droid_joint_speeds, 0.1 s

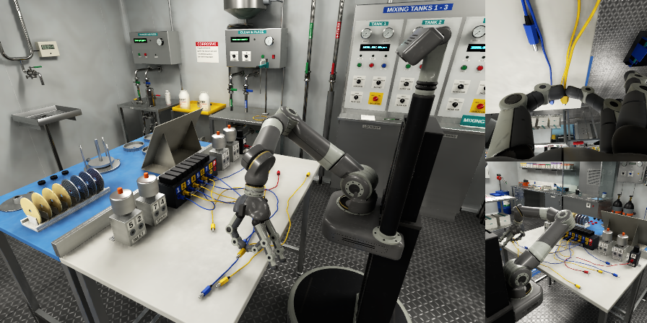R joints 11 58 98 112 -82 75 -92, 335 470 63, -2 36 -93, -99 10 6, 1, tips 0 -14 158, 30 109 169, 0 9 160, -30 109 169. Torso joints 599. Base. Camera 48 1048 668, 41 -81 -42, -90 -45 -2

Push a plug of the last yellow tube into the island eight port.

[0.73, 0.13, 0.32, 0.21, 0.13, -0.06, 0.29, 1.00, 0.000, 0.000, 0.000, 0.000, 0.000, 0.000, 0.000, 0.000, 0.000, 0.000, 0.000, 0.000, 0.005, 0.000, 0.000, 0.00]
